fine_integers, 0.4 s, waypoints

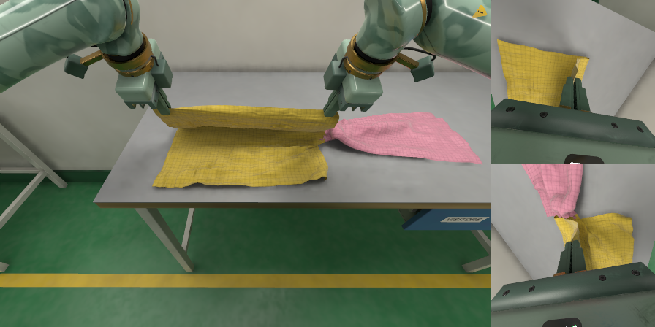R 624 -182 274, 38 3 -93, -93 1 -38, 1. L 632 177 273, 38 -1 -93, 93 0 38, 2. Base. Head 0 48. Camera 251 0 515, 67 0 -74, 0 -100 0
62400,-18156,27356,-19944,20035,-3609,113,63244,17688,27323,20113,20033,3855,208,0,0,0,2,8391

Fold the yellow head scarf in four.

62558,-18176,27221,-19957,20056,-3599,0,63397,17704,27188,20129,20052,3838,0,-3296,1,0,-1,8383
